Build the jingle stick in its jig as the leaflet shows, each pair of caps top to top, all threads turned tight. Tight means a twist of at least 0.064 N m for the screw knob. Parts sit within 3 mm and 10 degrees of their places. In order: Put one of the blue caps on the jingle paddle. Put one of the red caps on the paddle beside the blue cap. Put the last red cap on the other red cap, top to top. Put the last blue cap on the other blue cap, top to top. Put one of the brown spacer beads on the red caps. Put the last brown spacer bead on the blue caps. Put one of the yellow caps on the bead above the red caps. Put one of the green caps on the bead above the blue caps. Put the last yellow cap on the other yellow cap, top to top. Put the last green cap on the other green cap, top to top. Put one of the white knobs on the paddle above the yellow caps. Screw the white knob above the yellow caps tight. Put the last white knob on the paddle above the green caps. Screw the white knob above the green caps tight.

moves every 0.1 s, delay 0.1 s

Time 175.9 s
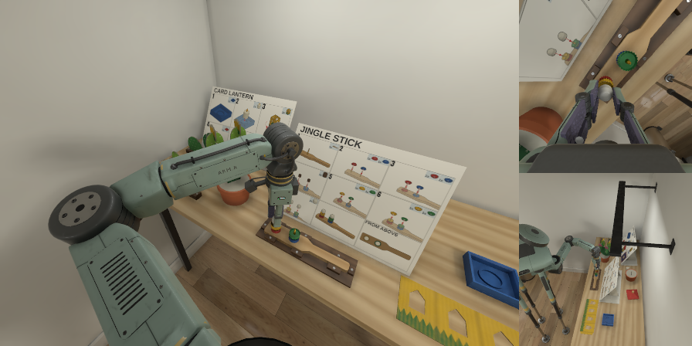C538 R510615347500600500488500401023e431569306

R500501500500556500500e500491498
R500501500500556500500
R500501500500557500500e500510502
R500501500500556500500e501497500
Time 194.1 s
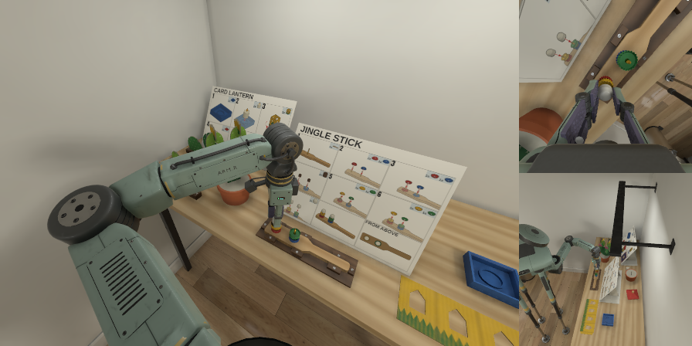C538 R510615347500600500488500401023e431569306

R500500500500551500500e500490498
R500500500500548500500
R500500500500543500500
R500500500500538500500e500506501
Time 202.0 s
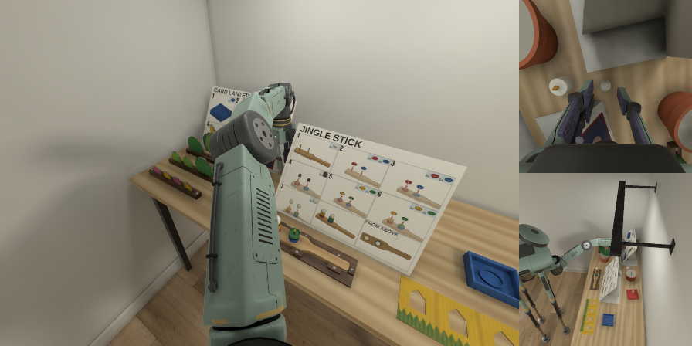C538 R521611410513598487429500429039e492545331

hold
R500504500
R499509500
R499517500e492508503
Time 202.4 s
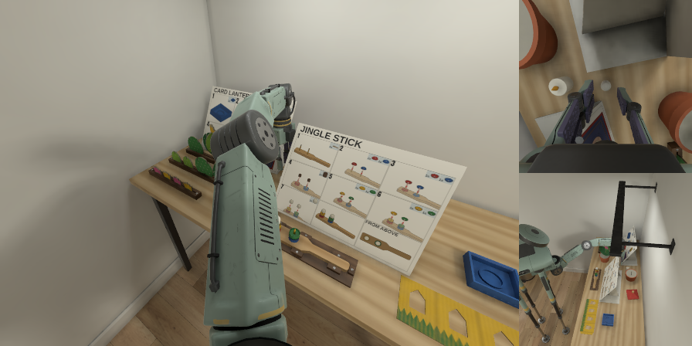C538 R521612410512598487429500429039e492545331

R499523500e489512504
R499527500e489514504
R499525500500500500497e491514503
R499522500e491515503
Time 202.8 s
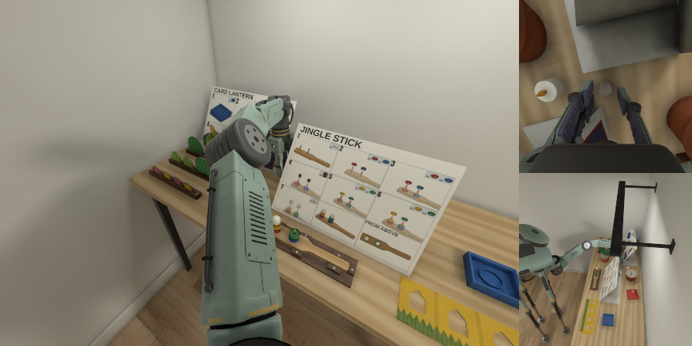C538 R520622410512598487429499429039e488549332

R500516500e493512503
R500510500e494508501
R500506500e495506500
hold
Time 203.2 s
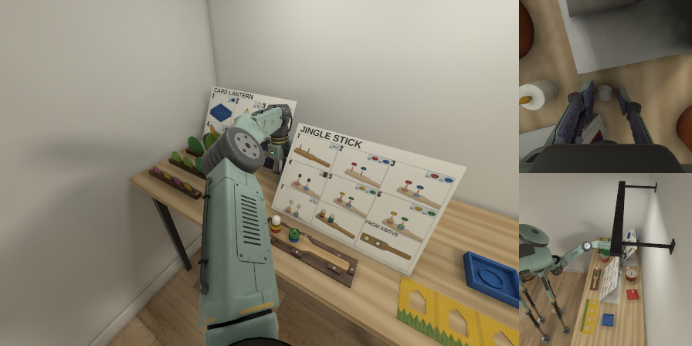C538 R520628410512598487429500429037e485554333

hold
hold
R500500500500500500482
hold
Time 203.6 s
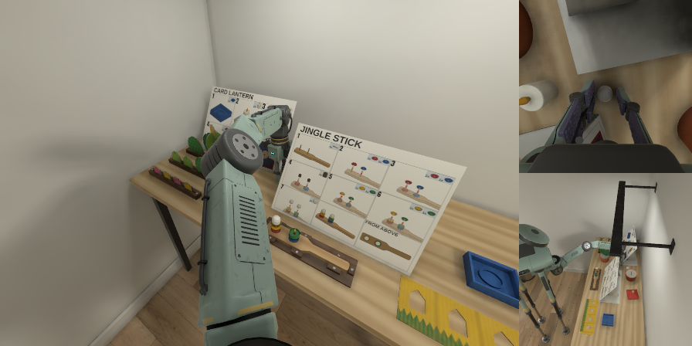C538 R520628410512598487429500429035e485555333

hold
hold
hold
hold
R499495500500496500500
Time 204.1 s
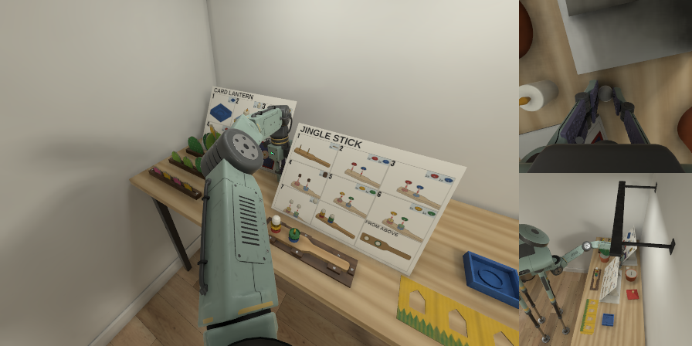C538 R520629410512598487429500429024e485555333

R498488500500490501490e493494496
R496477500501485502500e489491496
R492466499501483502500e485488494
R488458499500483502500e486488493
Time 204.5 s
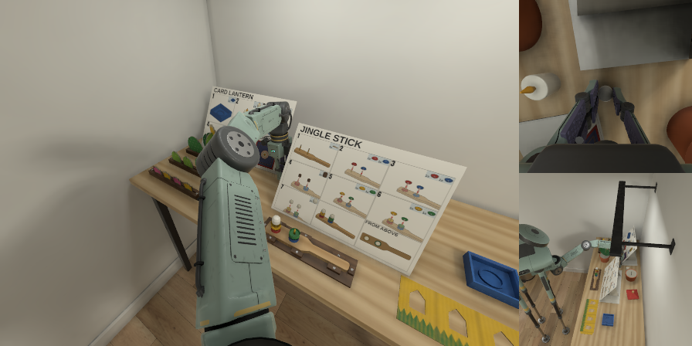C538 R519622410512599490442499419024e480551331

R485455499500483501500e486489493
R485454498500483501500e487489493
R485454497500484502500e491487492
R485453495500483502500e491485491
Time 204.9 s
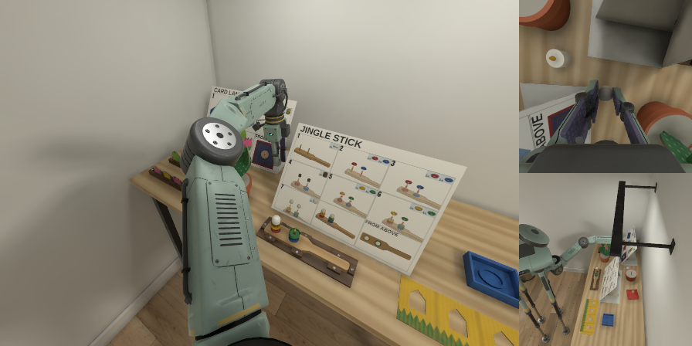C538 R514605410513599493461499408023e476547329

R485454491500483501500e487485489
R487459484500483501500e480486486
R491466476500483501500e473488483
R497479468500483500500e465494481
